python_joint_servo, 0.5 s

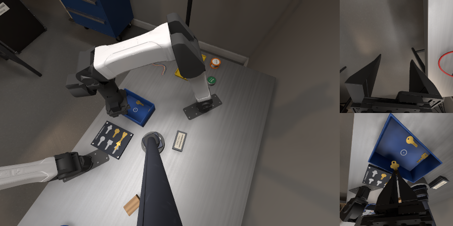R joints 70 22 83 77 80 -99, 198 43 97, -17 2 -99, -18 -98 1, 6. L joints -91 24 79 78 87 9, 69 629 107, 5 -2 -100, -98 -18 -5, 75. Camera -110 -25 619, 32 -16 -93, -45 -89 0
right.servo_j([1.228, 0.381, 1.444, 1.350, 1.405, -1.734])
right.gripper.move(0.006)
left.servo_j([-1.591, 0.416, 1.384, 1.368, 1.519, 0.158])
left.gripper.move(0.075)

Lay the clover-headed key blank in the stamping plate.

right.servo_j([1.338, 0.771, 0.930, 1.310, 1.305, -0.926])
right.gripper.move(0.001)
